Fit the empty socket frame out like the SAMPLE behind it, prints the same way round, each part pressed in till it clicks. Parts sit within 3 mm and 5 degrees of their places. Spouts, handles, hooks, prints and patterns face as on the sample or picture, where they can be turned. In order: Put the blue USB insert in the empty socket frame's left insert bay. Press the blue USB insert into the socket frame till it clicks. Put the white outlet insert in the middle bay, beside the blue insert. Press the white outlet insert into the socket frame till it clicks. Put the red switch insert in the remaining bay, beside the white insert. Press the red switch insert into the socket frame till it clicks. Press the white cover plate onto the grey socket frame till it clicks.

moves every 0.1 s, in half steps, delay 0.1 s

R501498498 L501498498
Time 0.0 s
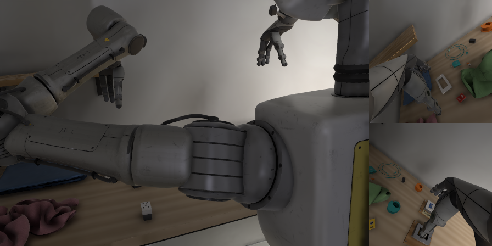C515 R579518519500600500465500594104t509490633i525612635m507613635r489613631e661512481 L452534472500600500535500406104t509510633i525388635m506387635r489387631e420528382

B500497500
B501490500
B503480500
B505470501
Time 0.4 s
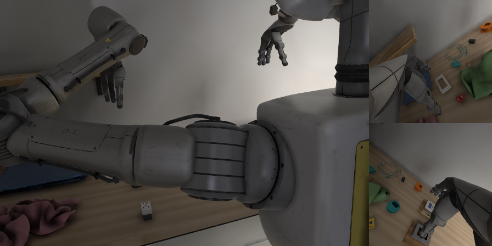C515 R580518520501600500465500594104t509490633i525612635m507613635r489613631e662512482 L454534473501600500535500406104t509510633i525388635m506387635r489387631e421528383

B506460501
B506452501
B507445500
B508439501
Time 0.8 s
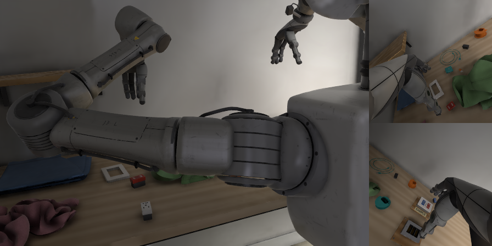C515 R599518530500600500465500594104t509490633i525612635m507613635r489613631e682512493 L473534483500600500535500406104t509510633i525388635m506387635r489387631e441528394

B509435501
B509433501
B509432501
B509433501
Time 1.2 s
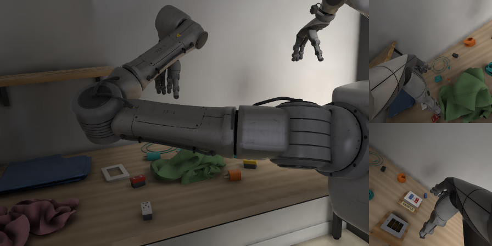C515 R624518544500600500464500593104t509490633i525612635m507613635r489613631e706512507 L498534496500600500536500407104t509510633i525388635m506387635r489387631e466529407

B509435501
B508438500
B508443501
B507451501
